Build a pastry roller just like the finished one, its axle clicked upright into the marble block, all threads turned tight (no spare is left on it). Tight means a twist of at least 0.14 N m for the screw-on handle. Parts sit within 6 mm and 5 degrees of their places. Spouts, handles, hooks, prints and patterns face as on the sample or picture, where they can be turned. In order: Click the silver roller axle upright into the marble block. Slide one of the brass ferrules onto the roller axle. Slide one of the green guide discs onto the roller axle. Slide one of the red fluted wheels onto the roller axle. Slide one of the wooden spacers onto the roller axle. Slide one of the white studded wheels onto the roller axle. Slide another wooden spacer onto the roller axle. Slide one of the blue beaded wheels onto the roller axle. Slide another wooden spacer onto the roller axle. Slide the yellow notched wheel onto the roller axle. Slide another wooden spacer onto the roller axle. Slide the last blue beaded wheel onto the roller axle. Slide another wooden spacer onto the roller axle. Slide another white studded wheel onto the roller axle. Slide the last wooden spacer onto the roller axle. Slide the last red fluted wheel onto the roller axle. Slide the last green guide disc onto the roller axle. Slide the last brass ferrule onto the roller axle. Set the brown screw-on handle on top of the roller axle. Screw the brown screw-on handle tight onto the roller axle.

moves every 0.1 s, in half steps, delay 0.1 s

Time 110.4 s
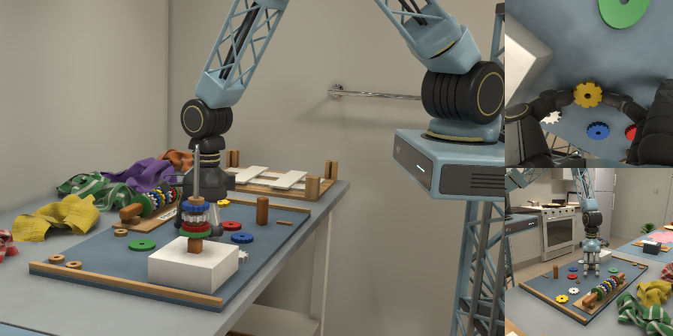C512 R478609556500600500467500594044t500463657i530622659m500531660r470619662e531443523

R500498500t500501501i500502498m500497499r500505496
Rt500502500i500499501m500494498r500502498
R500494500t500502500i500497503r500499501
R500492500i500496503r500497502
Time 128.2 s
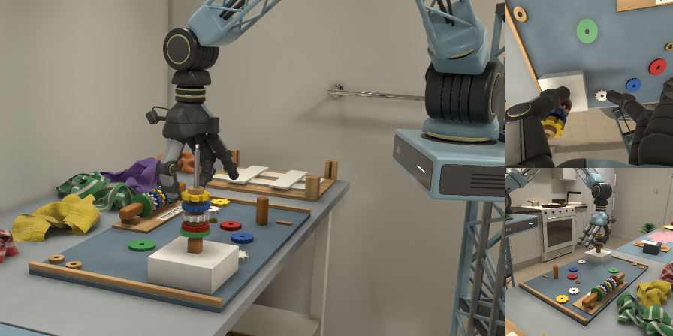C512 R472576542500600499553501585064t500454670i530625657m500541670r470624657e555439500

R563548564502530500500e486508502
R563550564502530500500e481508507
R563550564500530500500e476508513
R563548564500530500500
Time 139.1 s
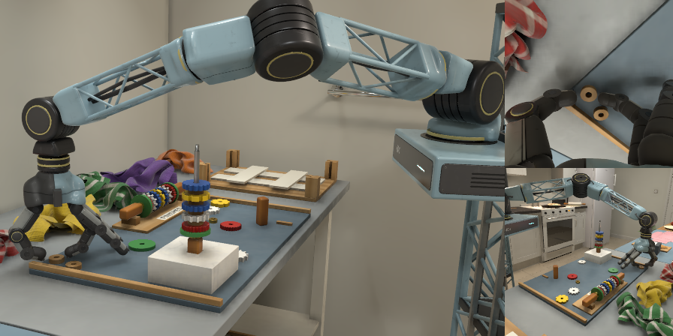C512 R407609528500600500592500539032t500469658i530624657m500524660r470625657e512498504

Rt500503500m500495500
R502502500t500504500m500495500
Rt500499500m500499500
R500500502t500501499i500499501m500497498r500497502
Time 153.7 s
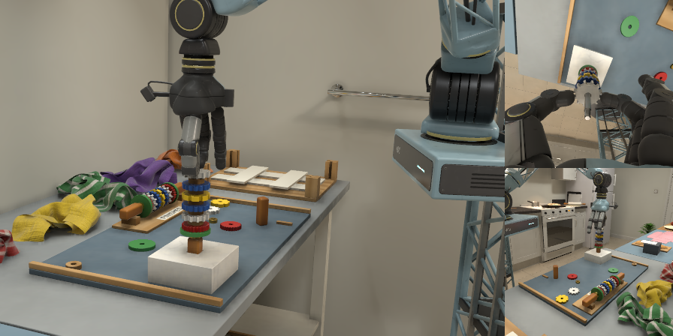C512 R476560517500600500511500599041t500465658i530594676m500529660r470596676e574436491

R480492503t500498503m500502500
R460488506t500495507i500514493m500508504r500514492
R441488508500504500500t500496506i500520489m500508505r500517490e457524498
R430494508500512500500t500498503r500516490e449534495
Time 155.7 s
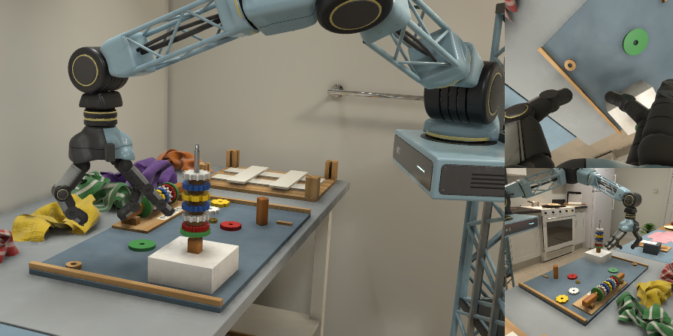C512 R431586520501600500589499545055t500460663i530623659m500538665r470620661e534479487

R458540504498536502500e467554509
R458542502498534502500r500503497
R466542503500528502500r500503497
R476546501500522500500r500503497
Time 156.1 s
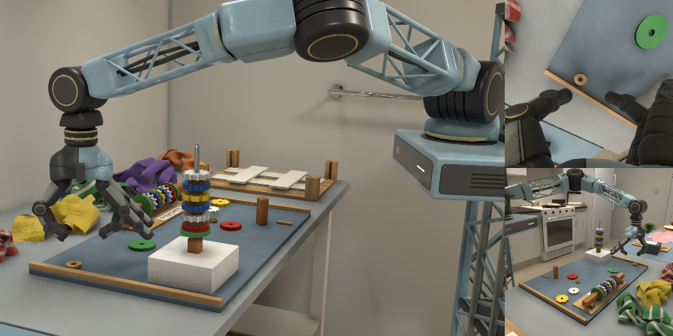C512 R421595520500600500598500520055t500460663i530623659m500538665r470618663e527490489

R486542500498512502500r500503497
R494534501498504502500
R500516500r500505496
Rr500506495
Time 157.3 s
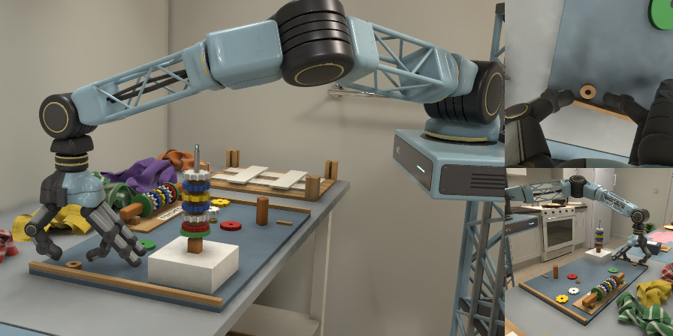C512 R418606520500600500600500495045t500464658i530622659m500533661r470624657e523500490

R502508500t500502500m500494499
R500508500m500495500
R500506502t500503501m500495500
R500506502t500506500m500495500
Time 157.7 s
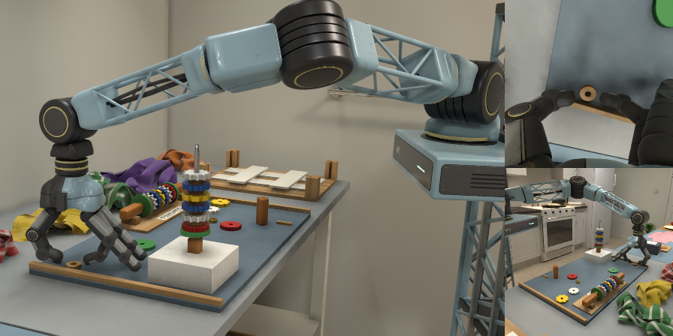C512 R418608520500600500600500495038t500466657i530622659m500527660r470625657e522501490

R500504500m500495500
R500504500t500505500m500495500
R500504500t500504500m500495500
Rt500504500m500495500
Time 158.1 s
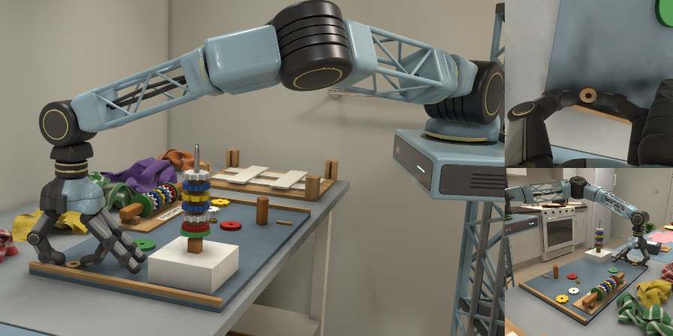C512 R417609520500600500600500495027t500471658i530622659m500522660r470625657e522501490

Rt500501500m500501500
Rt500500499i500501499m500498499r500499501
Rt500501498i500497502m500495497r500495504
R500500502i500494505r500492507
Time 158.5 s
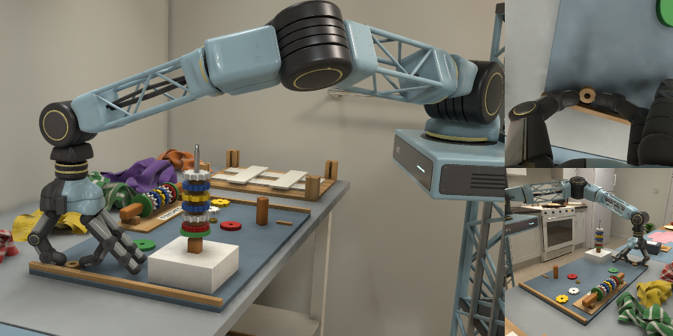C512 R417610520500600500600500495024t500473658i530622660m500520660r470624657e522502490

R500496502t500503499i500494505m500495498r500493506
R500494500i500496503r500492506
R500492500i500497502
R500488500t500504499m500496499r500495503
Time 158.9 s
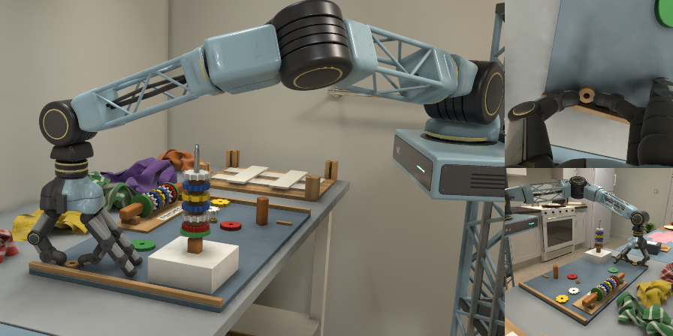C512 R418609520500600500600500495021t500473657i530613667m500518659r470614666e522501490

R500482502500502500500i500497502r500494504
R500470500i500496502m500495499r500493505
R502458500500504500500r500493504
R506454499500514500500i500496502r500496502
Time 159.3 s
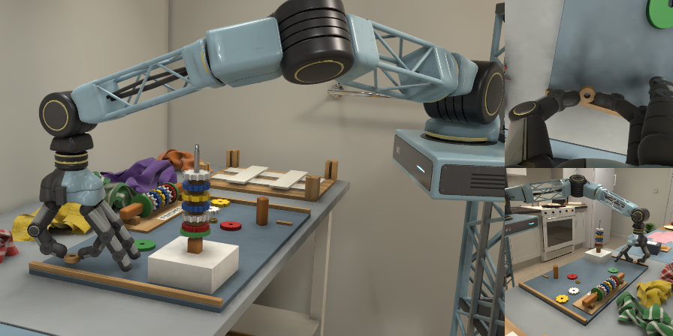C512 R417604520500600500600500494021t500474658i530608669m500518660r470607670e523499490

R510460499500522500500i500495503e513484490
R508474499500520500500i500494503m500494497r500497501e511492490
R504488499500514500500e507500493
R504496501500512500500i500496502r500496502e503508494
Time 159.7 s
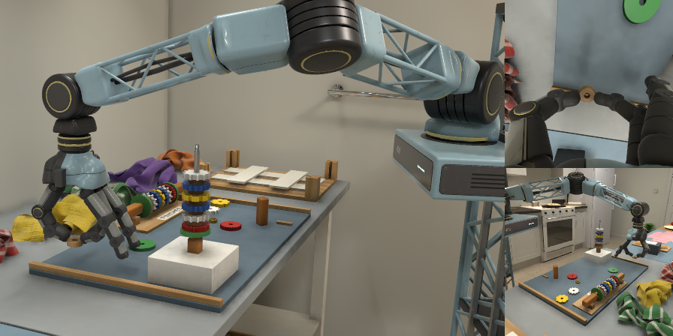C512 R419597520500600500598500481021t500474658i530603673m500518660r470603672e525495489

R504496501500510498500e505520489
R504494501500510500500e506532483
R503496506500510500500e509564475
R504498501500508500500e512598468
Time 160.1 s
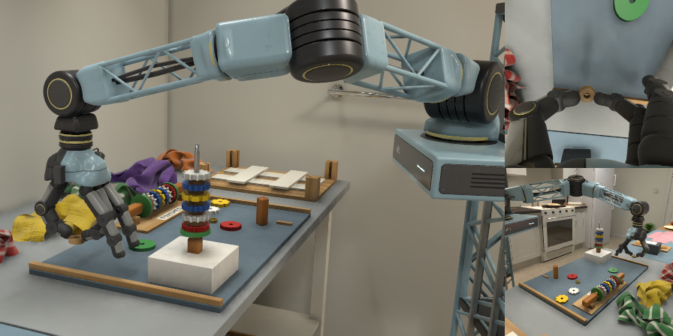C512 R420596520500600500596500473021t500474658i530600674m500518660r470600674e527498486

R501496496500506500500e510620472
R501496494e510602482
Re505556493
R500502500
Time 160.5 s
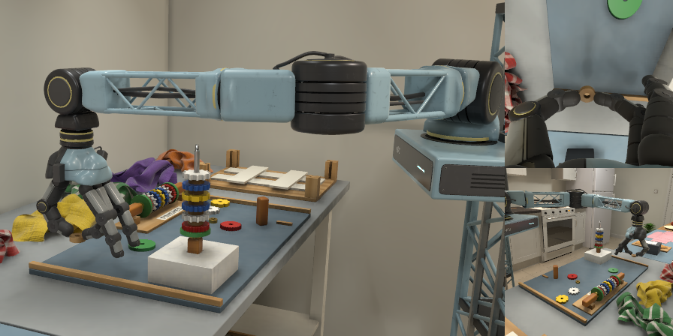C512 R420595520500600500595500469021t500474658i530600674m500518660r470600674e529520481

hold
hold
hold
hold
hold
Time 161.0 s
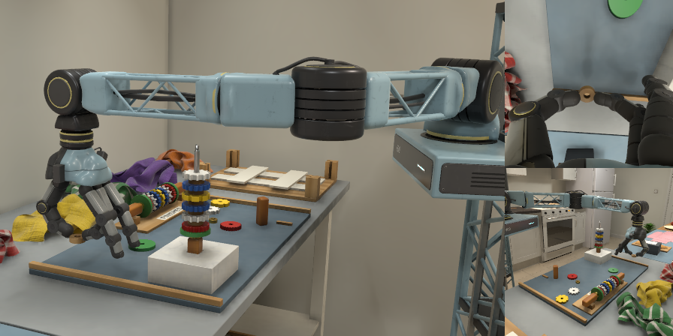C512 R420595520500600500595500469021t500474658i530600674m500518660r470600674e529522481

R504488499500492500500
R508476501500484500500
R512460500500474500500
R514454500500466500500e513476490
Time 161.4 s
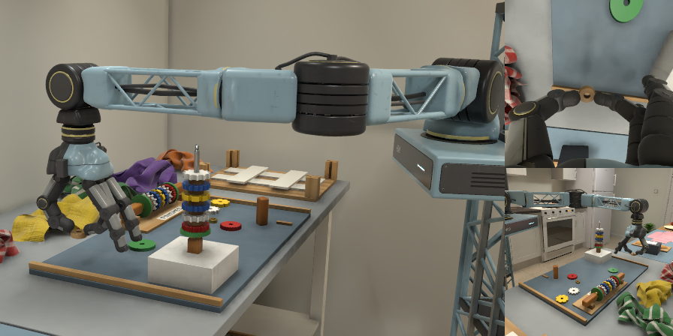C512 R421592520500600500597500477021t500474658i530600674m500518660r470600674e530520480

R516448498500464500500e511480490
R518446498502464500500
R518446499500464500500
R520448499500462498500
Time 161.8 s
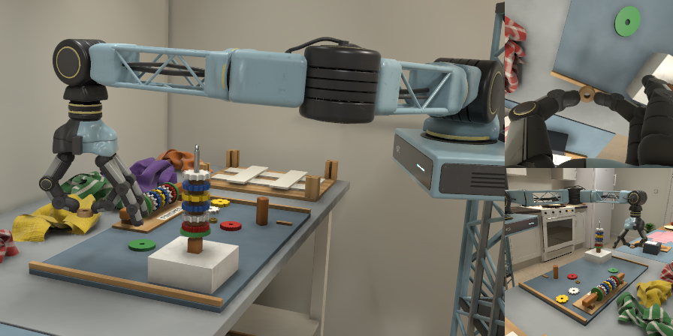C512 R425579519499600500600501508021t500474658i530600674m500518660r470600674e533513477

R522448499500462498500e513472492
R526448498500464500500e520474487
R530448498500464500500e526472484
R534446499502464500500e526468484
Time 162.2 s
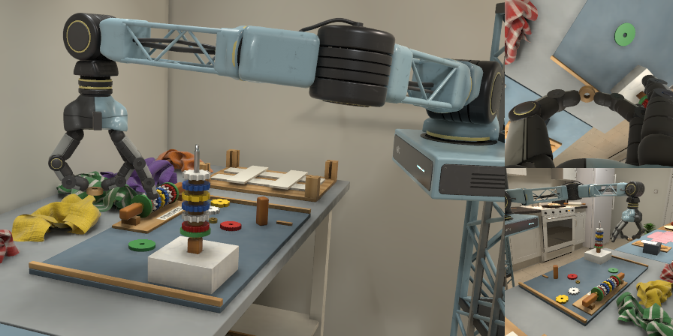C512 R430569519499600499595501532021t500474658i530600674m500518660r470600674e536508475

R538448499502464498500e528470484
R544448498500464498500e530468484
R546450498500462498500
R546448498500462500500
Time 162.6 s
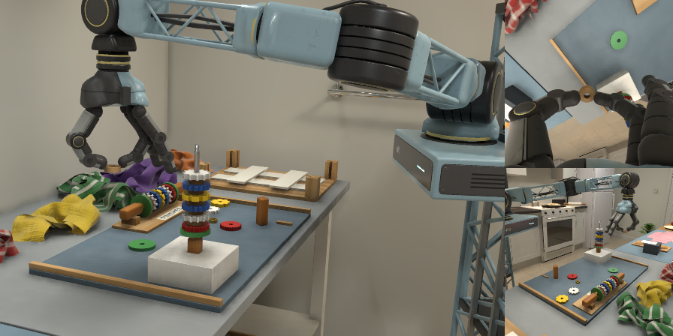C512 R439558519500600500582501557021t500474658i530600674m500518660r470600674e543501472

R546448500502464500500e540466482
R546448498502464498500e538468485
R546450498500464498500e533466489
R548450497500464498500e539462489
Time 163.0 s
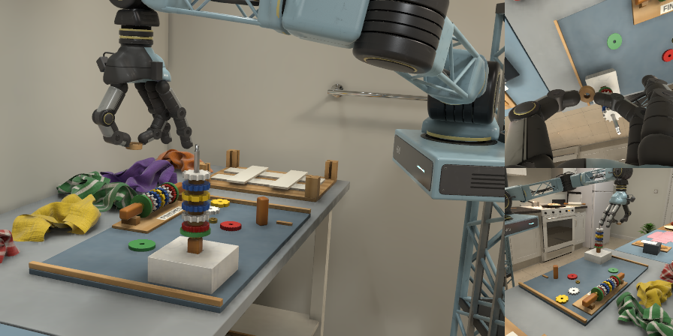C512 R449547518499600500563500578021t500474658i530600674m500518660r470600674e551493468

R552456499502466498500e541464488
R554464498502468498500e544470486
R554478498500472500500e546480483
R554488498500476500500e544484484
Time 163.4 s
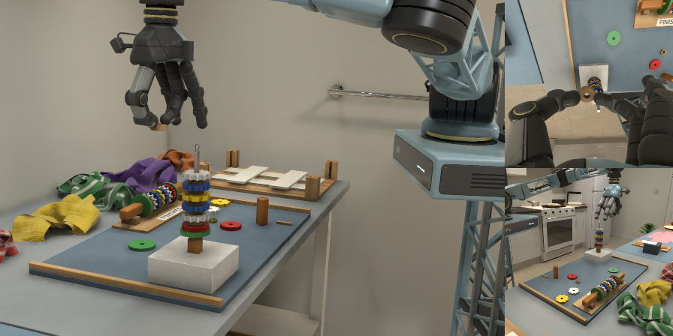C512 R460539518500600500542500591021t500474658i530600674m500518660r470600674e560486465

R556496498500480498500e546488483
R558502498502482498500e548490483
R552504499502486498500e544496484
R540502498500488498500
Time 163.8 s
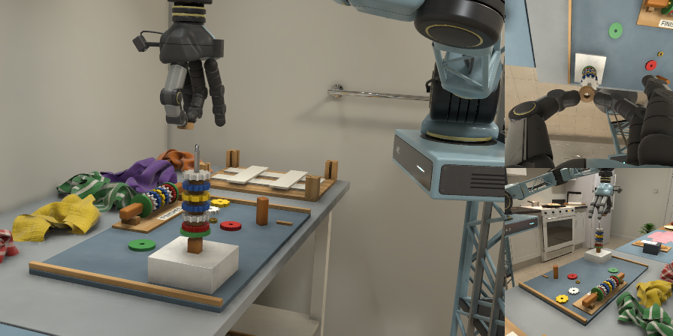C512 R472538518500600500528500596021t500474658i530600674m500518660r470600674e571483461

R520502501
R506500501
hold
hold
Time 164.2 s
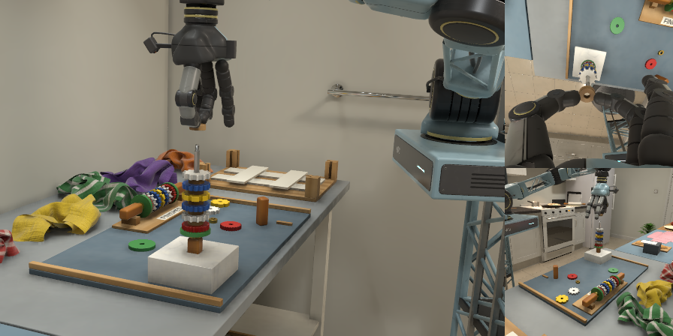C512 R476538517500600500524500597021t500474658i530600674m500518660r470600674e575482460

hold
Re509474507
Re516446516
Re519434522
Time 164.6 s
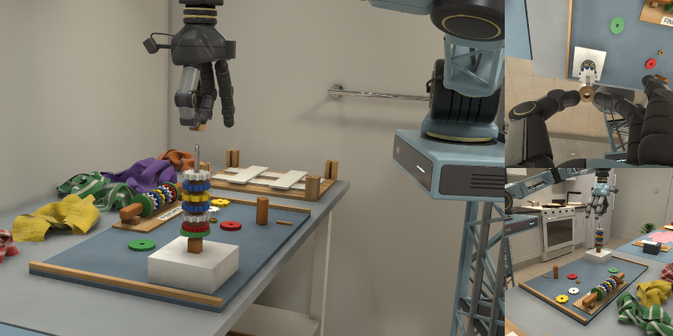C512 R476538517500600500524500597021t500474658i530600674m500518660r470600674e576480461

Re517434524
Re516436526
Re516438528
Re515438532
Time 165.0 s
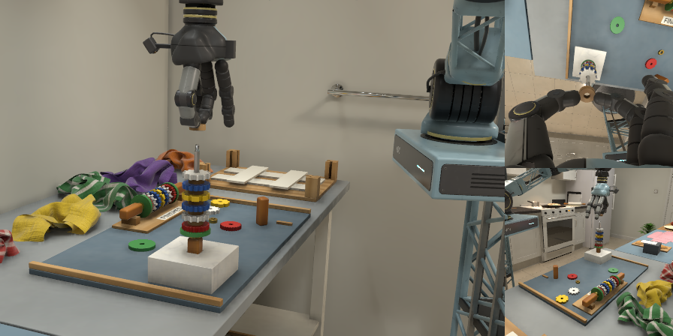C512 R476538517501600500524500597021t500474658i530600674m500518660r470600674e579465466

Rt500503500m500493496e513440535
Re511442535
Re509444537
R500500502e508444539
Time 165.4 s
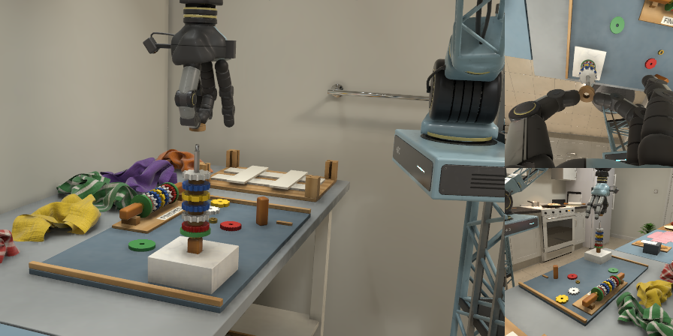C512 R476538517500600500524500597021t500473659i530600674m500517659r470600674e581452473

Re506446542
Re506450542
Rt500504498m500495498e504452542
Re502454544
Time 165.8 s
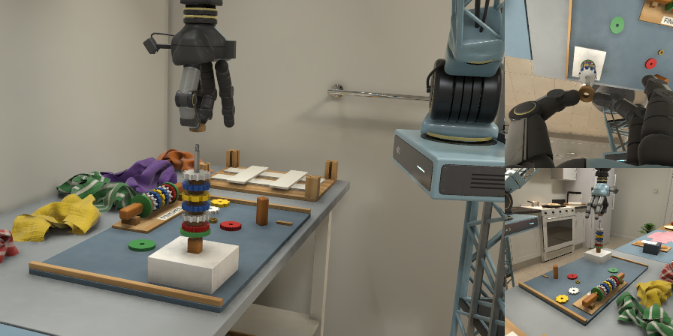C512 R476538517500600500524500597021t500473659i530600674m500517659r470600674e582441482

Re500456544
R500500500e500458546
Re498460547
Re498462547
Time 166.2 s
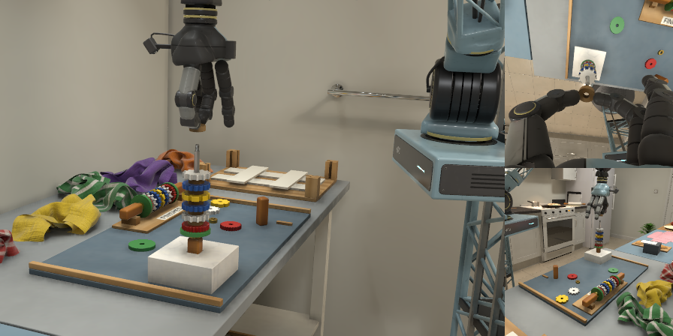C512 R476539517500600500524500597021t500473659i530600674m500517659r470600674e582431492

Re496464545
Re496468545
Re496470545
Re494472545
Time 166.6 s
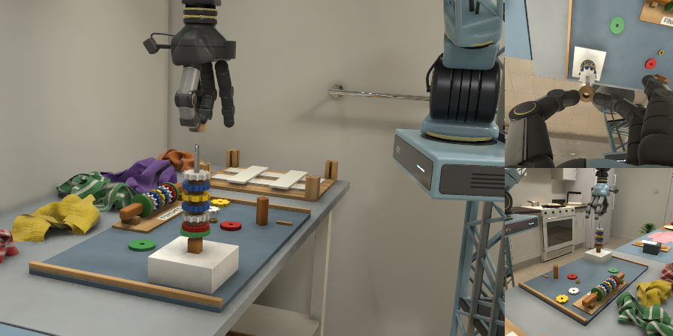C512 R476538517500600500524500597021t500473659i530600674m500517659r470600674e581424502

Re494474545
Re494476543
Re494478541
Re492480542
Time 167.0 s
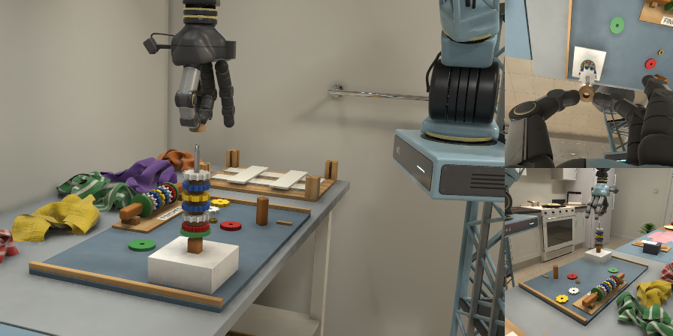C512 R476538517500600500524500597021t500473659i530600674m500517659r470600674e580419511

R500500500e492482542
Rt500504497m500496498e491482540
Re491484538
Re493486537
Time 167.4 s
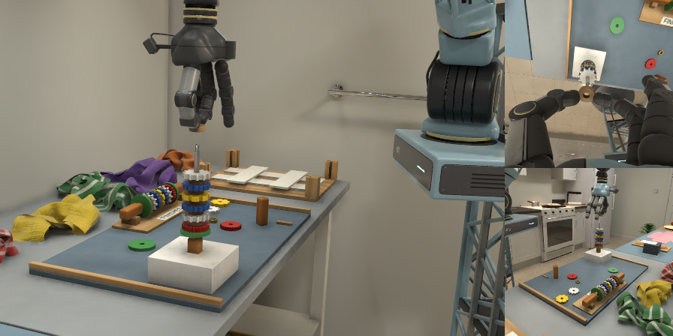C512 R476538517500600500524500597021t500473659i530600674m500517659r470600674e578415520

Re493488535
Re491488534
Re491488534
Re491492534
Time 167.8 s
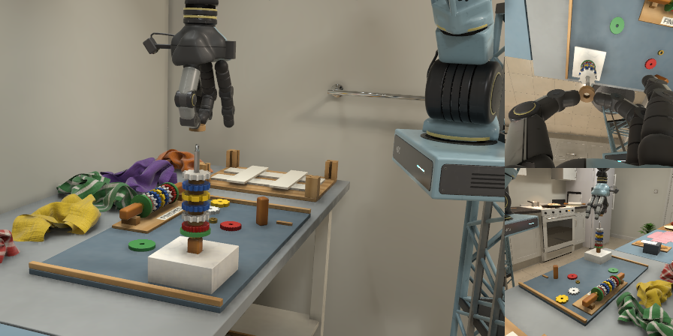C512 R476538517500600500524500597021t500473658i530600674m500518660r470600674e576412527

Re492494529
hold
hold
hold
